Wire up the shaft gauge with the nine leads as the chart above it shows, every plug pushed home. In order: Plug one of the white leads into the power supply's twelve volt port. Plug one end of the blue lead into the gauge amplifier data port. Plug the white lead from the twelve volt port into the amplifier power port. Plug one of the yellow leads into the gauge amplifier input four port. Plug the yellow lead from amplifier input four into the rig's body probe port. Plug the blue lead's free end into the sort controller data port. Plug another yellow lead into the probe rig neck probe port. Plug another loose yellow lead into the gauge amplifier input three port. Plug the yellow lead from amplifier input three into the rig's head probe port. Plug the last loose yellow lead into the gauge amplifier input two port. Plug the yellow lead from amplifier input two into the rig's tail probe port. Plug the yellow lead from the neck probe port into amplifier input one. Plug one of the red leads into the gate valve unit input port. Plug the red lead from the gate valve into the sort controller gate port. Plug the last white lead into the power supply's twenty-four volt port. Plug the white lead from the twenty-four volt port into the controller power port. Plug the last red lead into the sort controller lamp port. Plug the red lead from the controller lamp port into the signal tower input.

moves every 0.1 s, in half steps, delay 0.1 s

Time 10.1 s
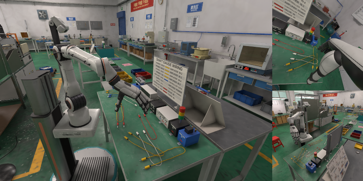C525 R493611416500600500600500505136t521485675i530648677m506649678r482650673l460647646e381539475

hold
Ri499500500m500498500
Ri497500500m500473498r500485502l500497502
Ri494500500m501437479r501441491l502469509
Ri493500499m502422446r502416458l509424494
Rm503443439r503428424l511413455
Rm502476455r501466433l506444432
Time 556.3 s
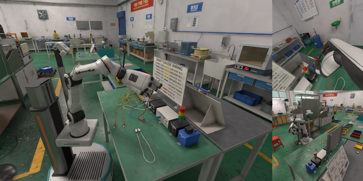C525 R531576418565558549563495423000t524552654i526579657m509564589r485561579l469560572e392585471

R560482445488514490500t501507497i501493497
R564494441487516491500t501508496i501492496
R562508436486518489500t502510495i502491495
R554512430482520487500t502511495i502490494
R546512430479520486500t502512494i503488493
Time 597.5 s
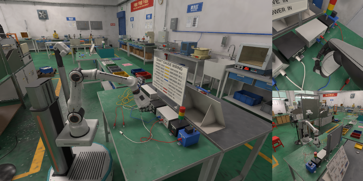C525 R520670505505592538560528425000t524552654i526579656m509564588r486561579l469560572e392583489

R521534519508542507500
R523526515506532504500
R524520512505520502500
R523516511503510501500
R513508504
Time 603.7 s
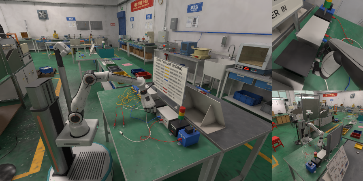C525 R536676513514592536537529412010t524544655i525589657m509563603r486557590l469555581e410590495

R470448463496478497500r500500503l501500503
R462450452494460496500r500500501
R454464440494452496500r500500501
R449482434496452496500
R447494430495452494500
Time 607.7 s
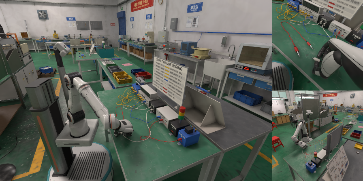C525 R473687447482596523578500562009t525545654i525589657m509562605r486557594l470555584e392585470

Rt500502500i500497500
Rt500504500i501495500
hold
Rt499503500i500495500
Rt499502500i500495500
Rt499502500
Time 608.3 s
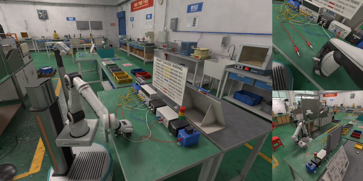C525 R473687447482596523578500562001t524549654i526582656m509562605r486557594l470555584e392585470

Rt500499500i500500501
R500502500t501502499i501497498m499500499r500500498l500500499
Rt501507497i501492496m500500496r500500496l500500496
Rt501511495i502489494m500500495r500500496l501500496
Rm500500495r500500496l501501496
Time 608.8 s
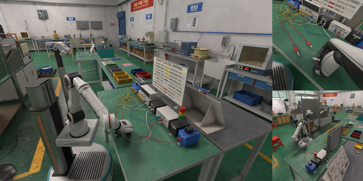C525 R473687447482596523578500562000t525550653i526579656m509562601r486557590l470556581e392585470

Rt501510496i502491496m500500495r500500496l501501496
Rt501506498i501495498m500500496r500500496
Rt500504499i500496499m500500496r500501496l500501497
Rt500506498i500495498m500500496r500501496l500501497
Rt501507498i501493497m500500496r500501496l500501497
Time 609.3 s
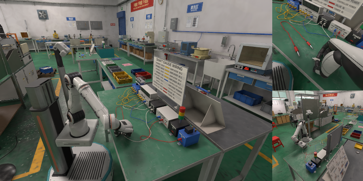C525 R473687447482596523578500562000t525551654i526579656m509562595r486557585l470557576e392585470

Rt501509497i502492496m500500496r499501496l500501497
R498496501t501510496i502490495m500501496r499501497
R499476507t501511495i502489494r499502498l500501498
R503452519t501509496i501491495m500502498l500501499
R520446548t501505498i501495497r500502499l500501499
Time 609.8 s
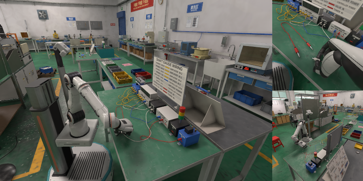C525 R473682449482596523578500562000t524551654i526579656m509563589r486559580l469559573e390584472

R536452576i501495498r500502499
R548462590500502500500t501506498i501494497
R550464591502508499500t501508497i501492496
R548458577504524496500t501509496i502491495
R542444562506542490500t501510496i502490495
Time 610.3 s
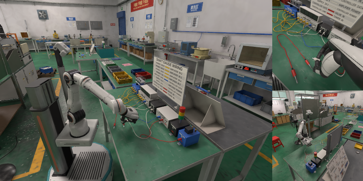C525 R486671470483595525583500556000t525551654i526579656m509564589r486561580l469560572e385582480

R538430544507550487500t501511495i502489494
R533424530504552487500
R530418521503554487500t502512495i502488494
R529416512502552486500
R532420511502550486500
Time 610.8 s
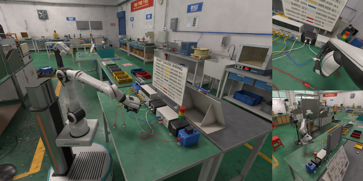C525 R497650479506595531599490511000t524552654i526579656m509564589r486561580l469560572e366582489

R533430512501546488500
R538444514499542489500
R542464512497538490500
R545478513497534490500
R542488512497532490500
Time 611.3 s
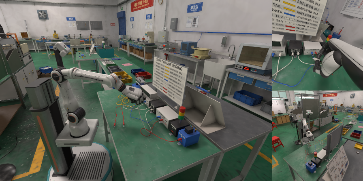C525 R508638482524594525595483474000t524552654i526579656m509564589r486561580l469560572e359583489

R537508511496528493500
R531526509496526493500
R530532510496526493500
R525534510497526495500
R521538507497524495500
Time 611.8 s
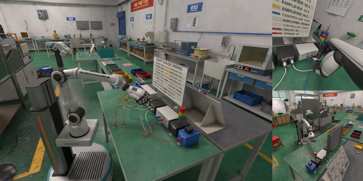C525 R517643484533593516586478454000t524552654i526579656m509564589r486561580l469560572e362582487

R519540506497524495500
R517540507497526495500
R520544508495528494500
R522556509493534495500
R526568512493540495500
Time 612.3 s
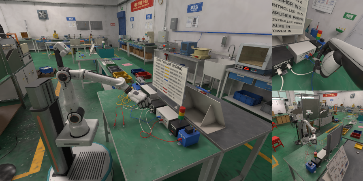C525 R523656486540592502568472432000t524552654i526579656m509564589r486561580l469560572e373581486

R531572513492544493500
R535578516492548493500
R538574517493544495500
R538562519492536497500
R535544516495526498500
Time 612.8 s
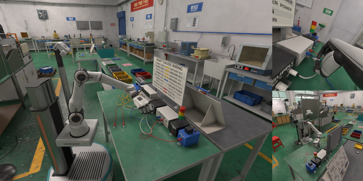C525 R533675489541589480536464414000t524552654i526579656m509564589r486561580l469560572e402587497

R529528512497514499500
R516512505
hold
R499498498
Rt502508497i502492496
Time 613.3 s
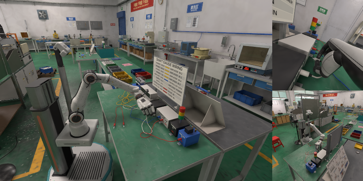C525 R537679491540588476530463412000t524552654i526579656m509564589r486561580l469560572e410590500

Rt501505498i501495498
hold
hold
R498496496
hold
hold
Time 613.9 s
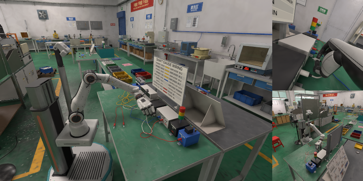C525 R537679491540588476530463412000t525551654i526579657m509564589r486561580l469560572e410590500

hold
R507496501500504500500
R514492506502506499500
R515494508502504499500
R512496505t501507497i501493496
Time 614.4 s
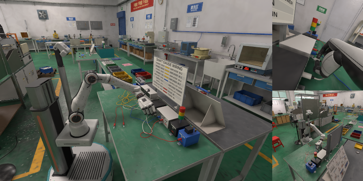C525 R540678492540589476527463411000t525551654i526579657m509564589r486561580l469560572e412592501

R511498504t501506498i501494497
R508498503
R505498502
R503498501
R502498499
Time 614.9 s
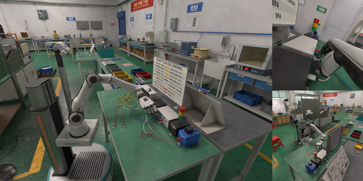C525 R542678493540588476527463411000t525551655i526579657m509564589r486561580l469560572e414593502

hold
hold
Rt501507497i501493496
Rt502510496i502490495
R500498500498496501500t502513494i502488493
R500498500495490503500t503514493i503486492
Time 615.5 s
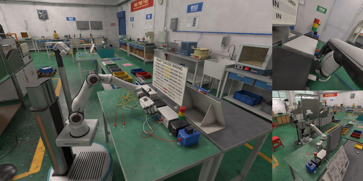C525 R543678493540588476528463411000t525551655i526579657m509564589r486561580l469560572e415593502

R499498498493486504500t502515492i503485491
R502498499495488503500t502516492
Rt502514494i503486493
R501498502500498500500t502515493i503485492
R502498504500498500500t502516492
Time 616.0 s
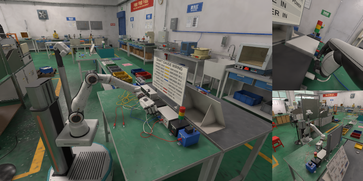C525 R543678493540588475536460416000t525552655i526579657m509564589r486561580l469560572e413592501

hold
hold
R504498503
R504498504
R505498506
